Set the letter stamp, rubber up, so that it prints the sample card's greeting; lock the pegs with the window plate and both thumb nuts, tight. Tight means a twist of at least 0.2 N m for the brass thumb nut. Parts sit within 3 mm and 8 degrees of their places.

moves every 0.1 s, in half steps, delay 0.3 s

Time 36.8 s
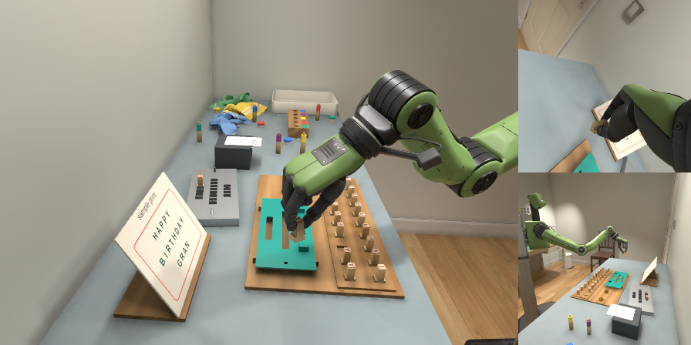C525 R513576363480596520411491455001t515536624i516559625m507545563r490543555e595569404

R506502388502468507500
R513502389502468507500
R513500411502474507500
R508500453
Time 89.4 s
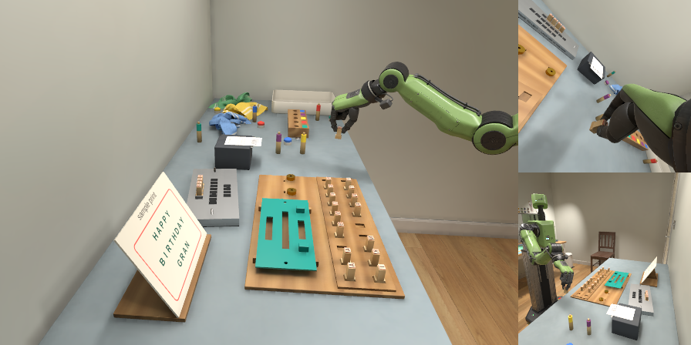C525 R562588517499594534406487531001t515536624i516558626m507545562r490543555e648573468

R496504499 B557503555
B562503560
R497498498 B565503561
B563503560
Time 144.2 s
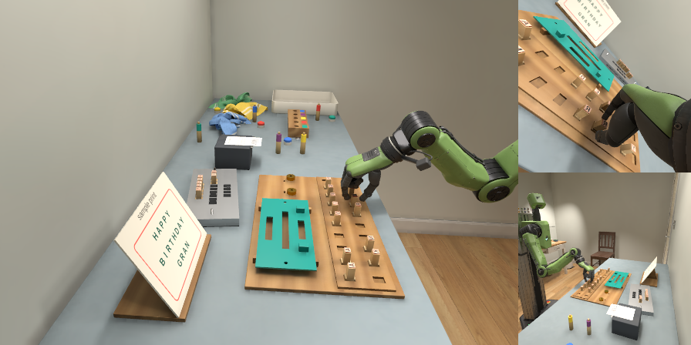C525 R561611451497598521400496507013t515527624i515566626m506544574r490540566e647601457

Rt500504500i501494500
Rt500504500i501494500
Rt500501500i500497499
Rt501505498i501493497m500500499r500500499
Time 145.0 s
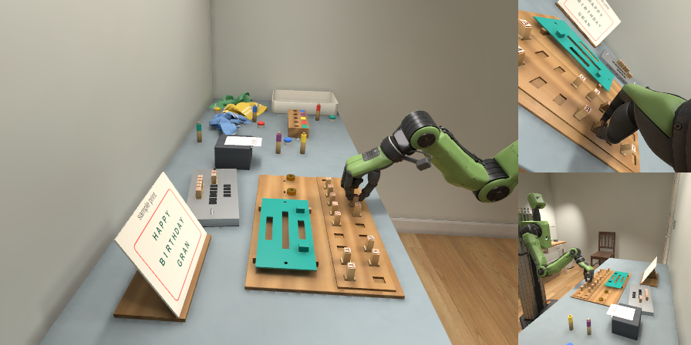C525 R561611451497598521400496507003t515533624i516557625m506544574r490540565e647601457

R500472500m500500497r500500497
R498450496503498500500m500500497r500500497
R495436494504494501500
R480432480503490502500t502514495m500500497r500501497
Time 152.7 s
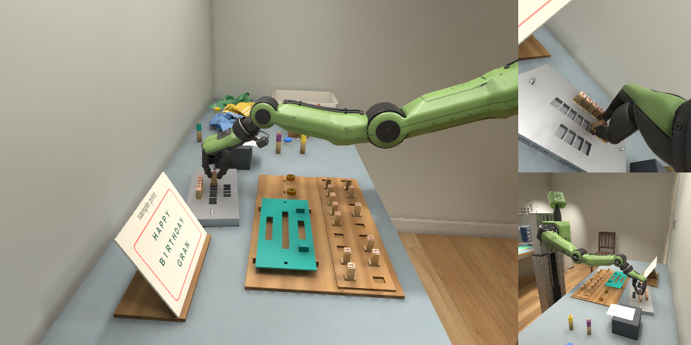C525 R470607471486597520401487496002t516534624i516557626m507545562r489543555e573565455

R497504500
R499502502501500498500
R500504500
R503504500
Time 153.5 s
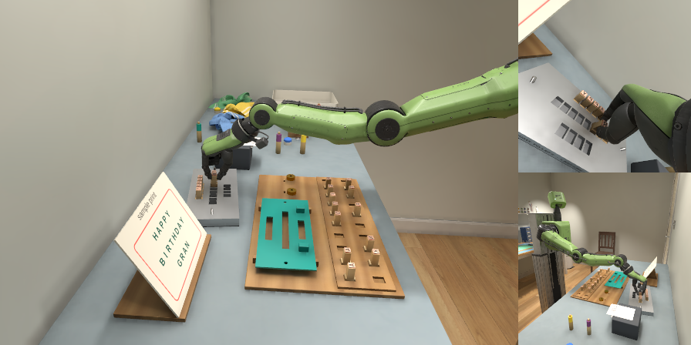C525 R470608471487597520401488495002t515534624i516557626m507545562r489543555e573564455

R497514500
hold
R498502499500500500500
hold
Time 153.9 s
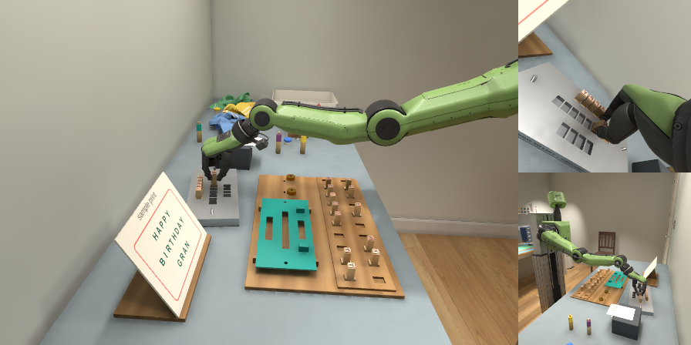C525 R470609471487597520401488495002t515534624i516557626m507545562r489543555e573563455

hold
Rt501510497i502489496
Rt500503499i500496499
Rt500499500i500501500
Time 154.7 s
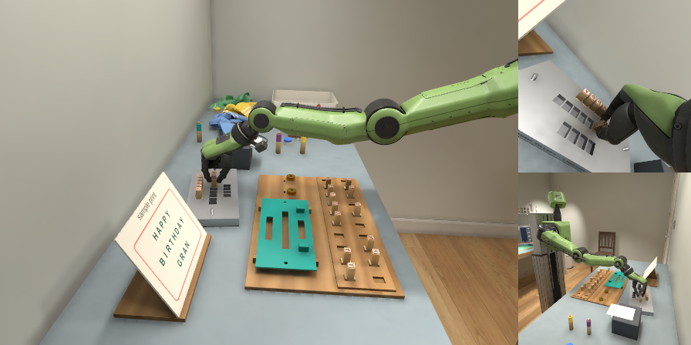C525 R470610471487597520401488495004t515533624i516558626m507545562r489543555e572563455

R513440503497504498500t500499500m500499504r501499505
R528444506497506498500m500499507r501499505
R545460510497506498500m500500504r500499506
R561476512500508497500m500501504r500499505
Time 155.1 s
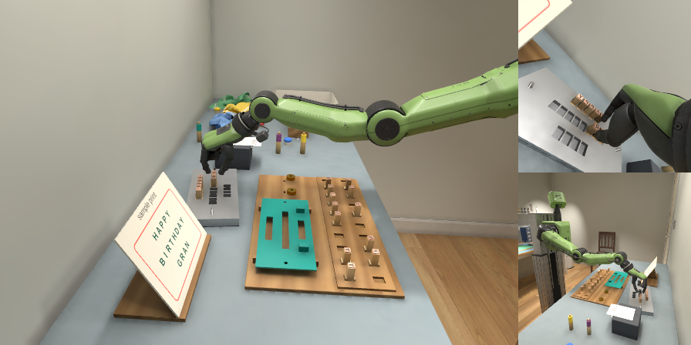C525 R471602471488597519401488496011t515528624i515564626m507544565r489541558e573564455

R572484515500508497500m500500502
R581490517499510494500t500499500m500500502
R589494518499510494500m499500502r500500501
R598498520501512496500
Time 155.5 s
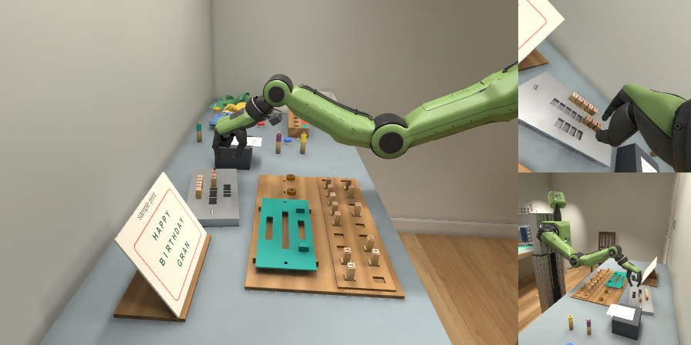C525 R481594473490598518401489501011t515529624i515566626m507544571r490540565e577572456

R604502519501512496500m500500502
R605502521502512494500
R601502520503512492500
R591500520503512492500
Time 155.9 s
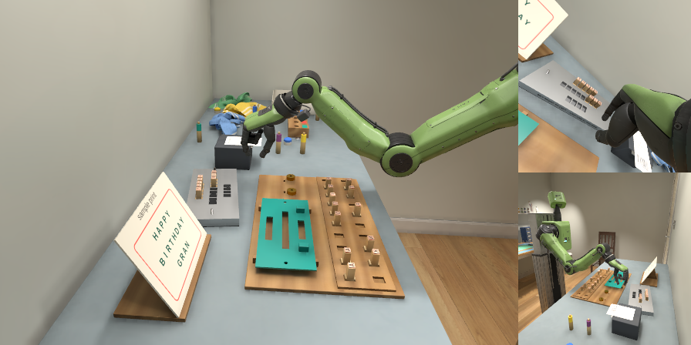C525 R501593477493598519401491509012t515528624i515566626m506544573r490540566e587585459

R579500515502510494500
R547502511502506497500
R516502505
hold
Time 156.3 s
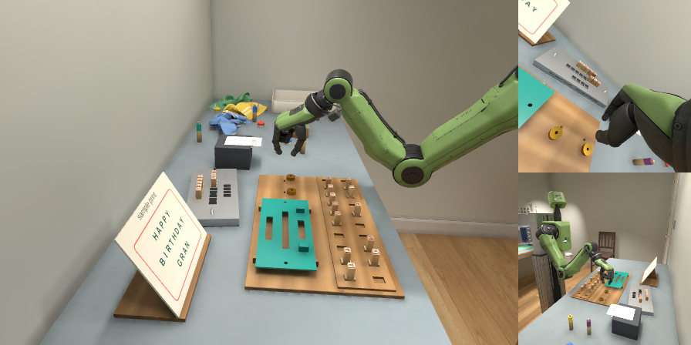C525 R521593481498598522402495517012t515528624i515566626m507544574r490540566e598595464

hold
hold
B499500501
B492500503
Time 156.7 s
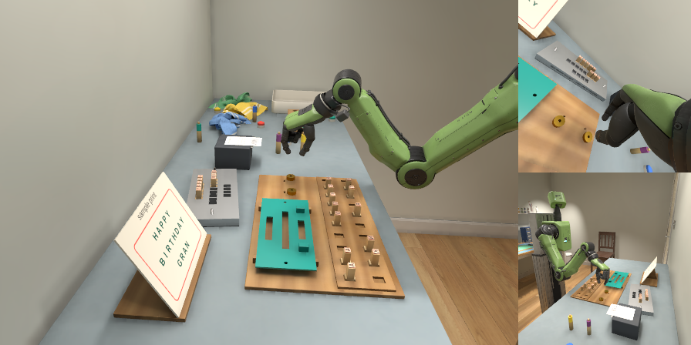C525 R525593481500597522402495519012t515528624i515566626m507544574r490540566e601597466

B479500508
R504496498500500500500 B464500509
B451500509
B443500512
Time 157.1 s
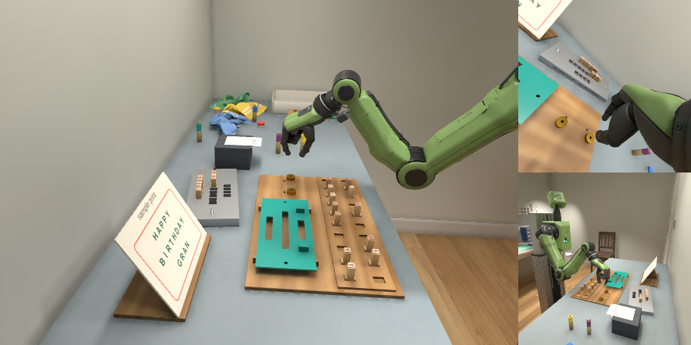C525 R525594479500597522402496517012t515528624i515566626m507544574r490540566e602597465

B440500516
B441500516
B448501515
B458501512
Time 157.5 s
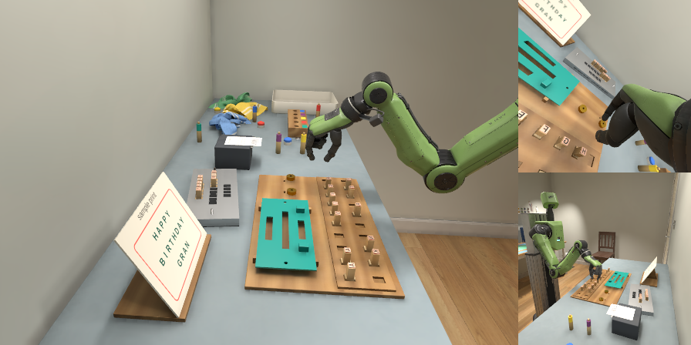C525 R543593470498597522401496512012t515528624i515566626m507544574r490540566e617596460

B472501509
B487501505
hold
hold
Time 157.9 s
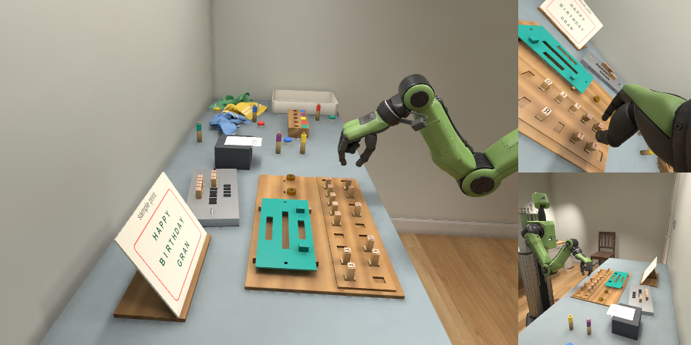C525 R560592462497597522400495507012t515528624i515566626m507544574r490540566e636597455

hold
hold
hold
hold
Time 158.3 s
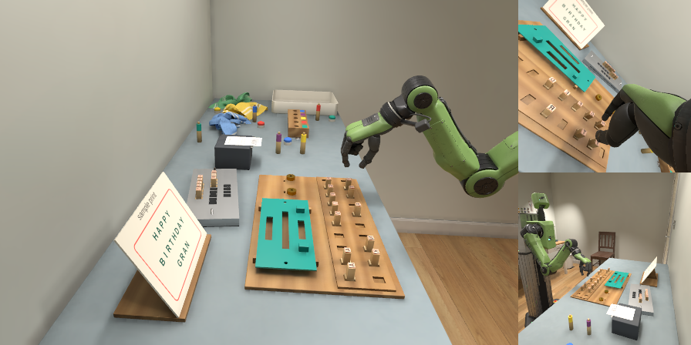C525 R561593462498597522400496507012t515528624i515566626m507544574r490540566e639597455

hold
hold
hold
B500500500
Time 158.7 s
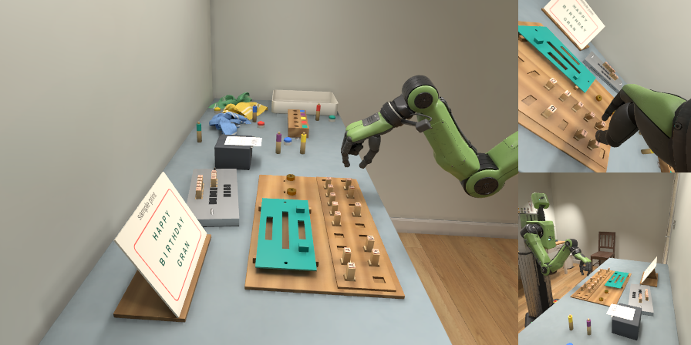C525 R561593462497597522400496507012t515528624i515566626m507544574r490540566e639597455

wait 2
R502526501t500499500i500501499
R500550503
R500560503i500501500
R500552503
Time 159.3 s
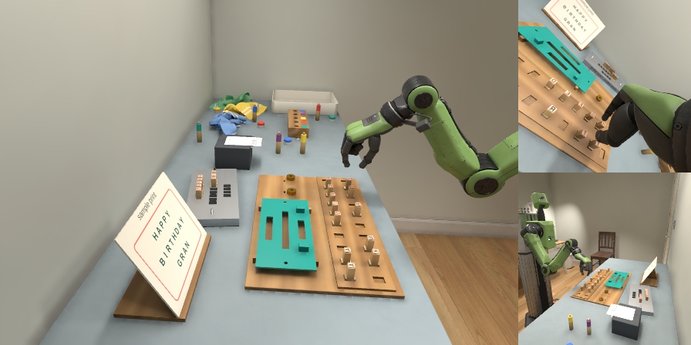C525 R561593461497597522400496507012t515528624i515566626m507544574r490540566e638597455

R500546500m500499500
R500538500
R500530500
R500522500498502499500
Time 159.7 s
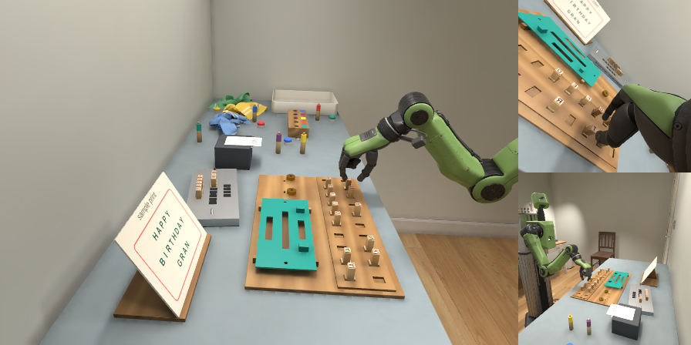C525 R561604462497598522400496507013t515527624i515566625m507544574r490540566e644601455

R500512500
R501504498499500502500
hold
hold
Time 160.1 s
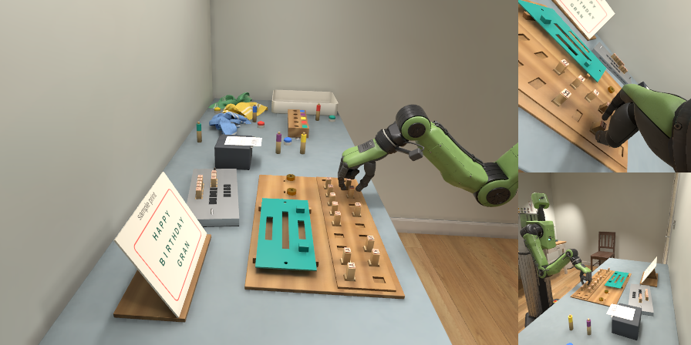C525 R561610462498598522400496507013t515527624i515566625m507543574r490540566e648603455

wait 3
Rt500504500i500495500
hold
Rt500504500i500494500
Rt501503500i501494500
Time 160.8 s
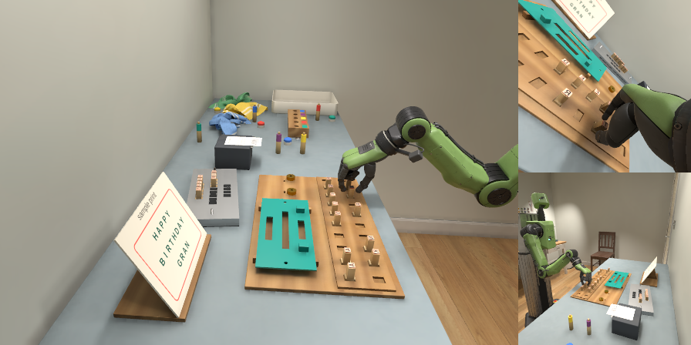C525 R561611462497598521400495507013t515527624i515566625m507543574r490540566e648603455

Rt501503500i501494500
Rt500503500i501494500
Rt500501500i500497499
Rt500507498i501492497m500500499r500500498
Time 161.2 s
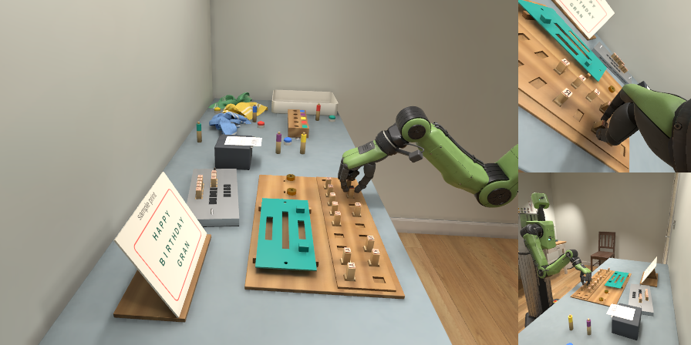C525 R561611462497598521400495507005t515532624i516560626m507543574r490540566e648603455

Rt501513496i502488495m500500497r500500497
Rt501514496i502487495r500500497
R500488500t502515496i503486495m500500497r500500497
R498468499501500498500m500500497r500500497
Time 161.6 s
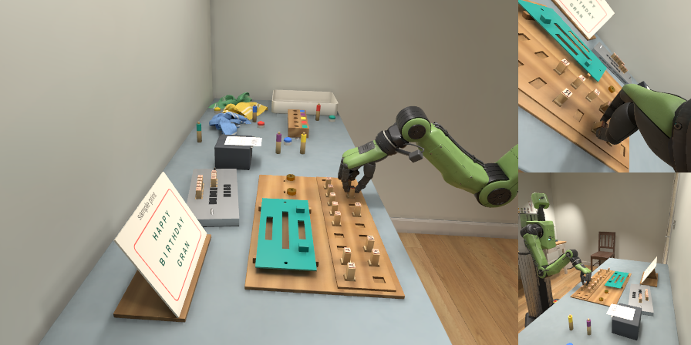C525 R561611462497598521400495507003t515532624i516556626m507543574r490540566e648603455

R493446500503498500500i502486495m500500497r500500497
R485430496503496502500m500500497r500501497
R465426490503494502500
R437434484500490503500m500500497r500501497
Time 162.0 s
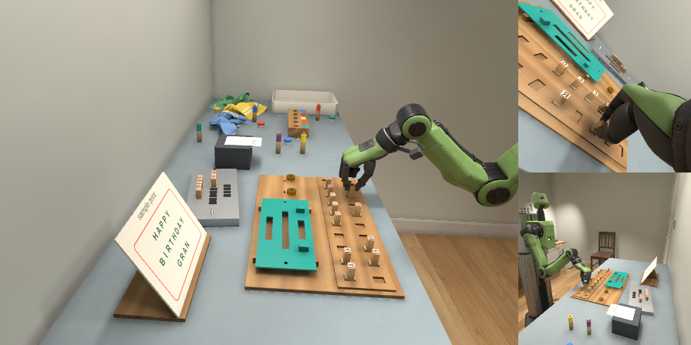C525 R561608462498598521400496507001t515534624i517556626m507543570r490541561e647602455

R413450478498488503500
R402466473496488505500t502514495m500500497r500501498
R398478472498488506500
R397488473498488506500
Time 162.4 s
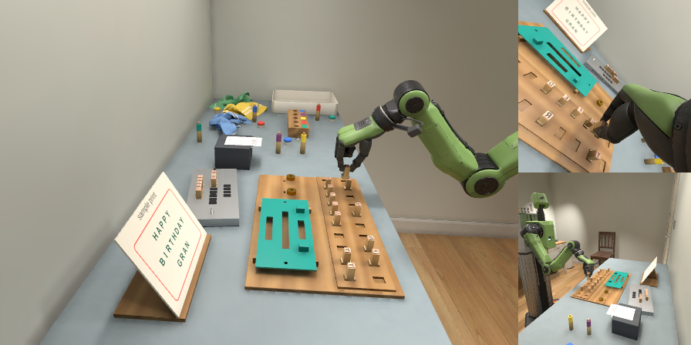C525 R554594460495597523400494502001t515534624i516556626m507544566r490542558e635594453

R400494473498490506500m500501499r500501500
R407498474498490506500
R417500476501490506500
R425500480501492506500
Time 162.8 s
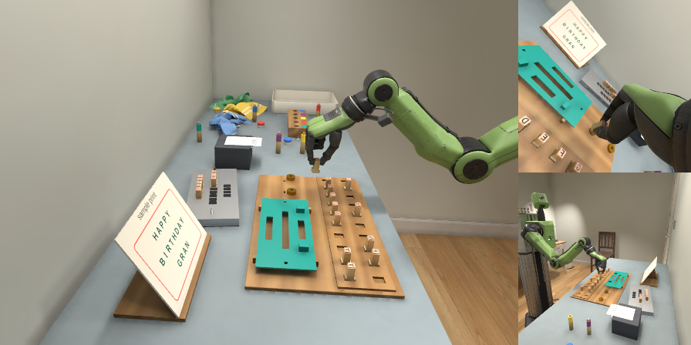C525 R532588455491597520401492494001t515534624i516556626m507544564r490543556e622581447

R445500486501494506500
R473502492
hold
hold
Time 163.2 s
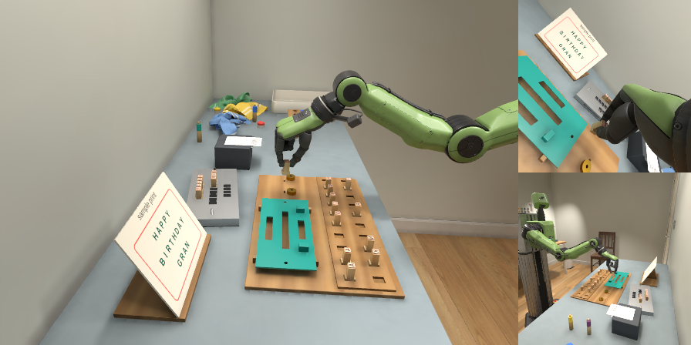C525 R514588450487597519401489488002t515534624i516556626m507545563r490543556e613566443

hold
hold
B501500500
B508500499
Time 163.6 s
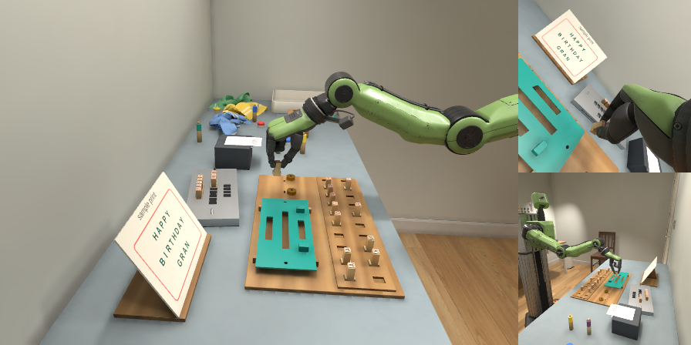C525 R511588449485597519402488486002t515534624i516556626m507545563r490543556e611563443

B522500498
B538500496
B550500495
B557500494
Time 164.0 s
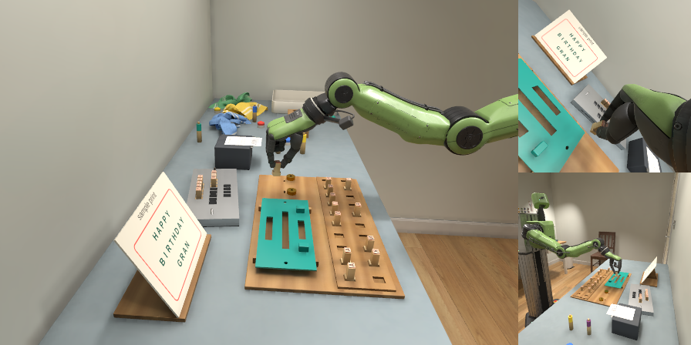C525 R510588449485597519402487486002t515534624i516556626m507545563r490543556e610563443

B558500493
B555499493
B546500495
B533500498
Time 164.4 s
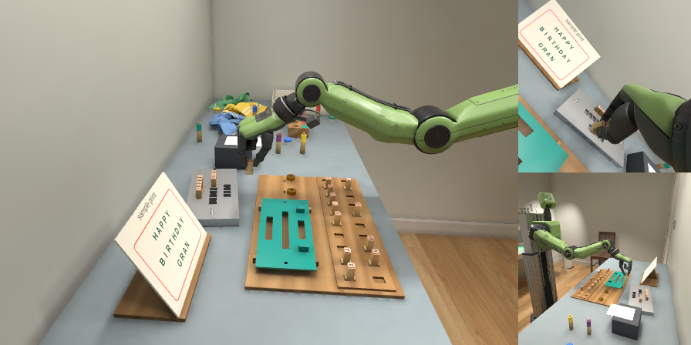C525 R491589452485597519402488487002t515534624i516556626m507545563r490543556e592564444

B516500499
hold
hold
hold
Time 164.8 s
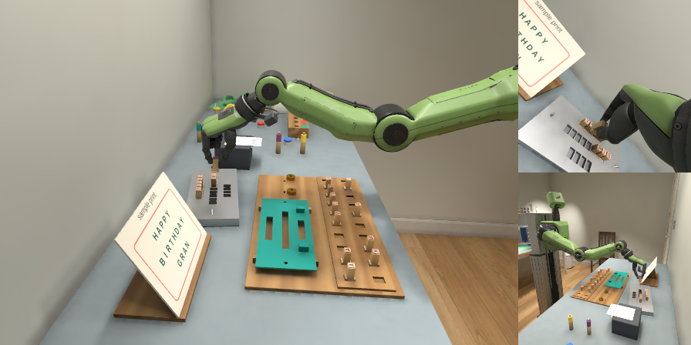C525 R472589455486597519401488489002t515534624i516556626m507545563r490543556e573563446

hold
hold
hold
hold
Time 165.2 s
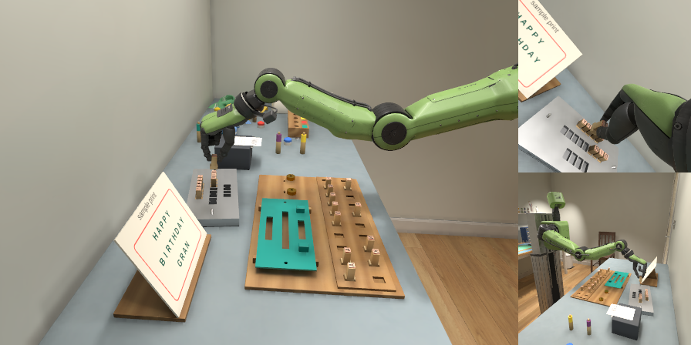C525 R472588456485597520401487489002t515534624i516556626m507545563r490543556e572563447

hold
hold
hold
hold
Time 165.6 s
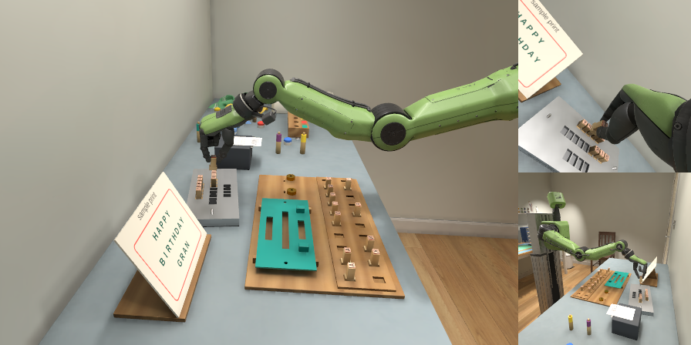C525 R472588456486597520401487489002t515534624i516556626m507545563r490543556e572563447

hold
R498518526502504501500
R497536550502508501500
R497550553500510500500
R495552539500508500500
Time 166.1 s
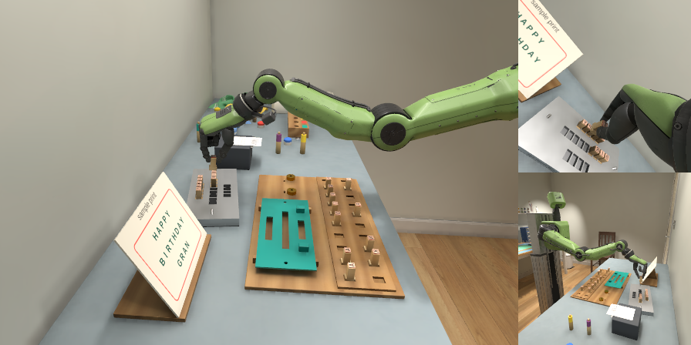C525 R472588456486597520401488489002t515534624i516556626m507545563r490543556e572563446

R497552520500504500500
R500546507
R502540501
R502530501
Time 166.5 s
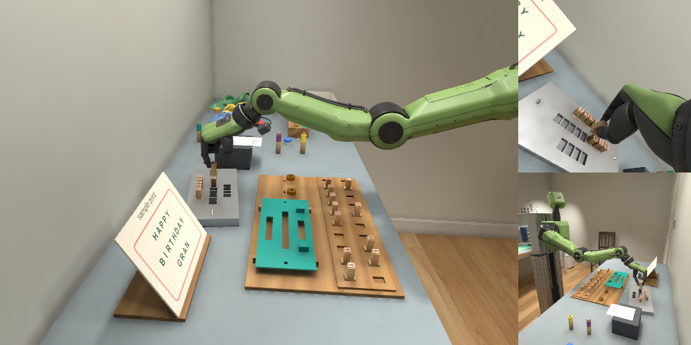C525 R471598465487597521401487495002t515534624i516556626m507545563r490543556e573564450

hold
R500504500
R500500500
hold
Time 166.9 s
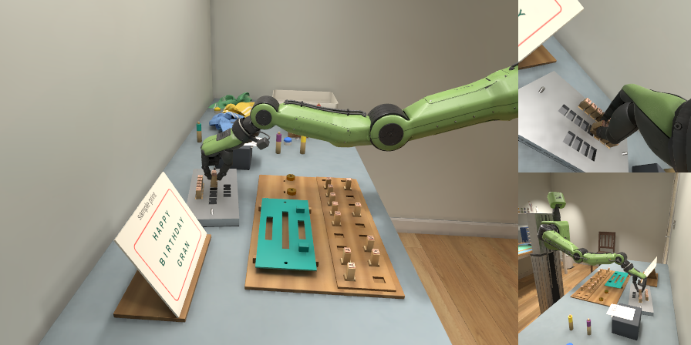C525 R471606466487597521401487495002t515534624i516556626m507545563r490543556e573565451

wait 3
R500502500
R497506500
R497506500
R499504502
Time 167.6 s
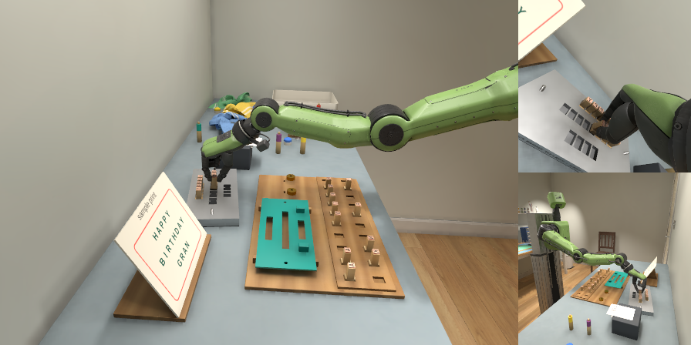C525 R471607466487597521401487495002t515534624i516556626m507545563r490543556e574565451

hold
R503502500
R503504500
R500508500
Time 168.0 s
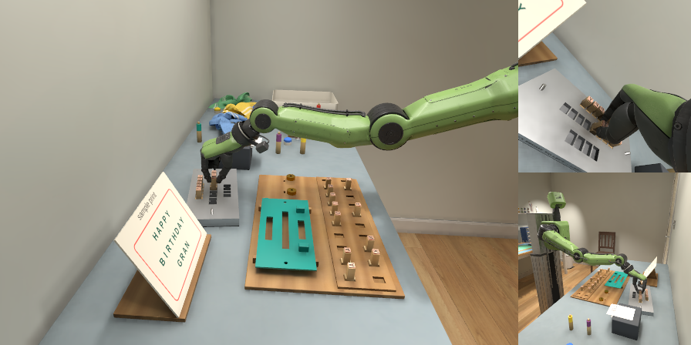C525 R470608466487597521401487495002t515534624i516556626m507545563r490543556e573565451

R498510499498500499500
R497508500
R498504499
hold
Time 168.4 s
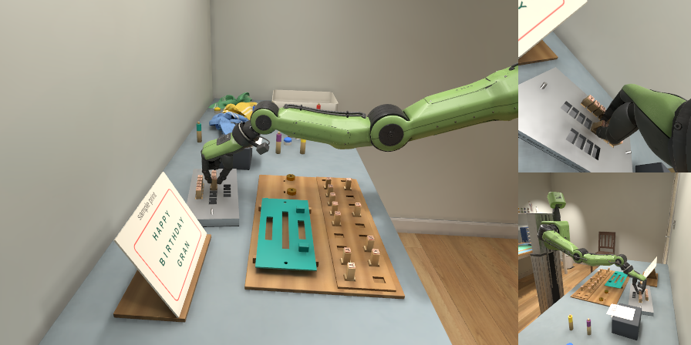C525 R471609467487597521401487495002t515534624i516556626m507545563r490543556e573565451

R500500500
hold
hold
hold
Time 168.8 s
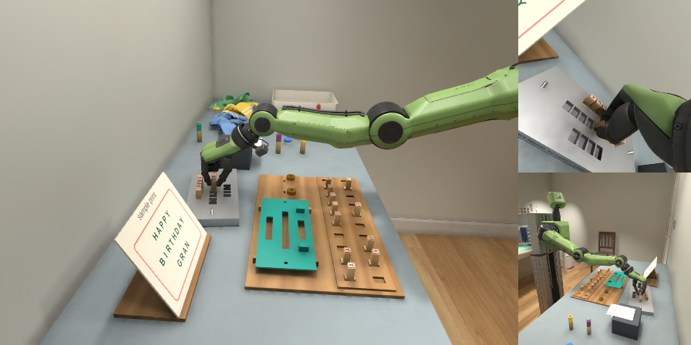C525 R470610466487597521401488496002t515534624i516556626m507545563r490543556e573564451

hold
hold
R499500502500500500500
hold
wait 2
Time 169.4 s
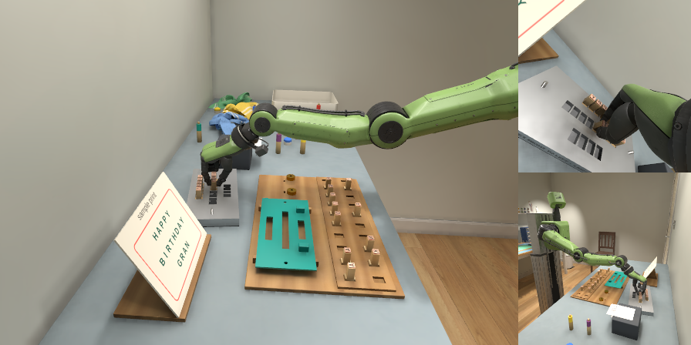C525 R470610467487597521401488496002t515534624i516556626m507545563r490543556e573564451

Rt501507498i501493498
Rt500501500i500500501
Rt500499500i500501500
R500498500t500497500i500502499
R500484500t500496500i499503499
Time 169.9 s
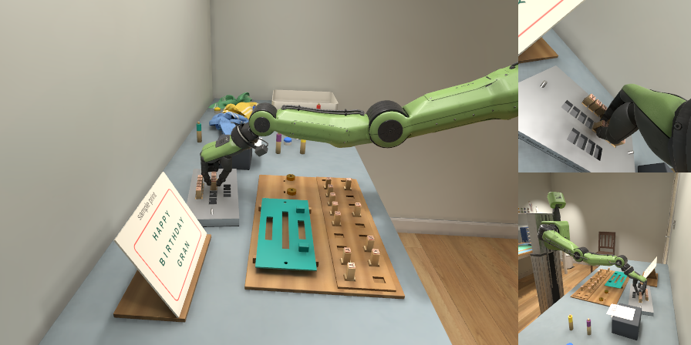C525 R470610467487597521401488496002t515534624i516557626m507545563r490543556e573563451

R503466500t500494500i499508499m500500502r500499502
R507448500t500497500m500497504r500498506
R516440502500502497500t500499500i499504500m500499506r500497507
R531444506t500501500i500501500r500498506
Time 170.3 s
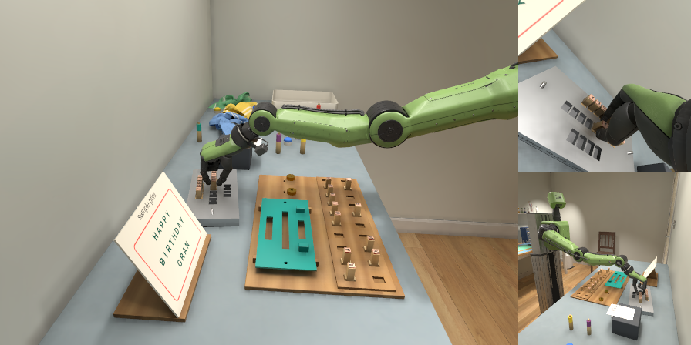C525 R470609467487597521401488496007t515531624i516559626m507545563r490543556e573563451

R548460507502504497500m500500503r500499504
R563476510502504497500i500499500m499500502
R573482511502504497500m499500502
R583490514504506495500m500500502r500500501
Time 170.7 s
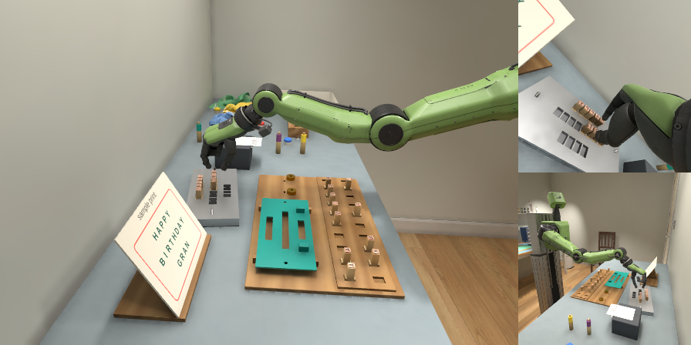C525 R473597467488597521401488497012t515528624i515566625m507543569r490540563e574567452

R592496515504506495500m500500502
R602500515506506495500m500500502
R606502516508506493500m500500502
R608502517508506493500m500501502
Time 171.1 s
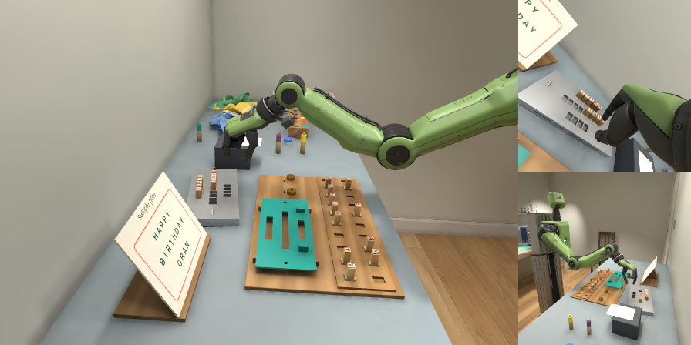C525 R488593470490597524400490500011t515528624i515566626m506543571r490540566e582580454

R603502517508508493500
R595502515508508493500
R580502514506506495500
R549502508
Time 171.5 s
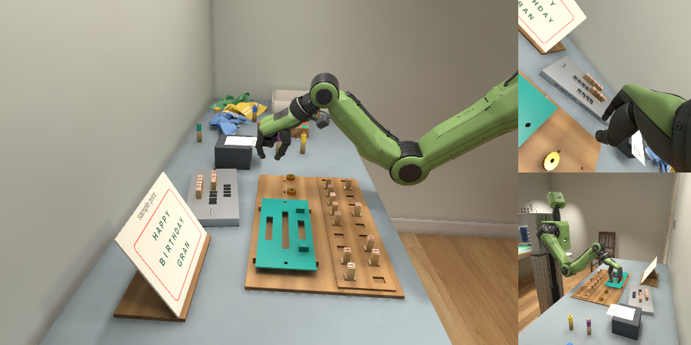C525 R510593473494596529400493504011t515528624i515566626m506543573r490540566e595592459

R518500503
R502500501500500497500
R499500502
B499500500
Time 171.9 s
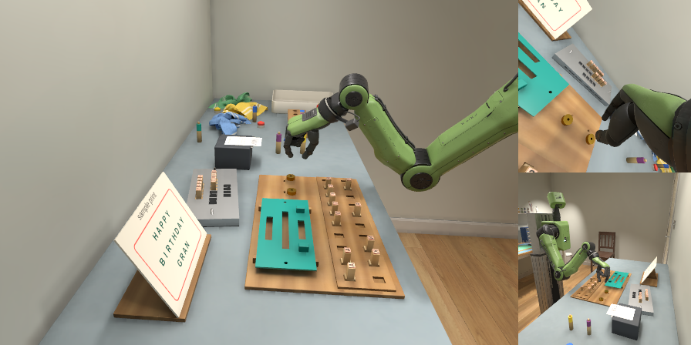C525 R527593475497594533400495508011t515528624i515565625m506543574r490540566e604598464

R500500500500500500500 B490500500
R500500500 B475500500
B461500500
B455500500
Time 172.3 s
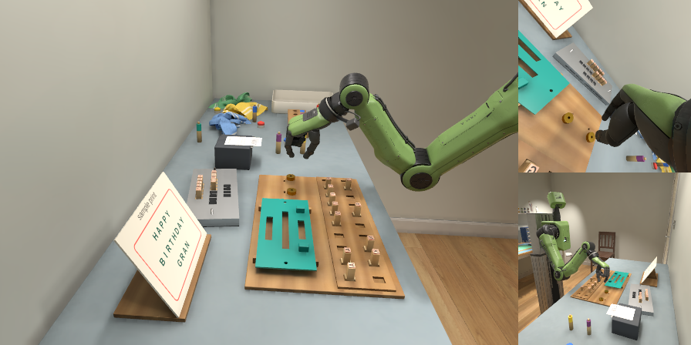C525 R527593476499594533400496508011t515528624i515565625m506543574r490540566e604598464

B458500500
B471500500
B487500500
hold
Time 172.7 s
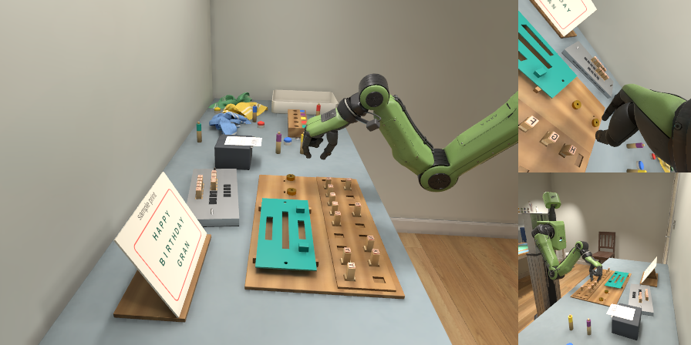C525 R541593475498594533400496508011t515528624i515565625m506543574r490540566e618598464

hold
hold
hold
hold
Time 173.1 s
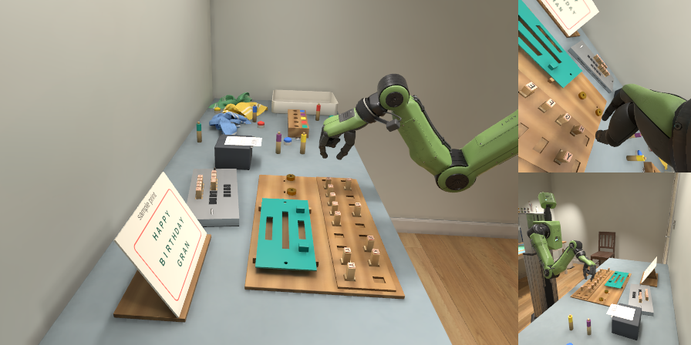C525 R549593475498594533400496508011t515528624i515565625m506543574r490540566e626598463

hold
hold
hold
hold
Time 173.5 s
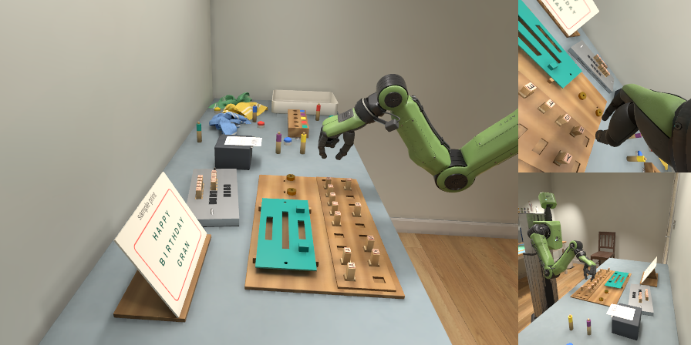C525 R549593475498594533400496508011t515528624i515565625m506543574r490540566e625598463

R500526500t500499500i500501500
R498550499
R501558498499500502500
R501552498499500502500
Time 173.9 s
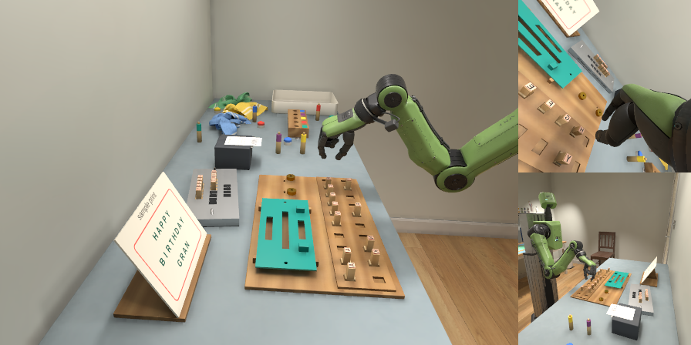C525 R549593475498594533400496508011t515528624i515565625m506543574r490540566e625598463

R500544500
R498536499
R498530499500500500500
R500522497
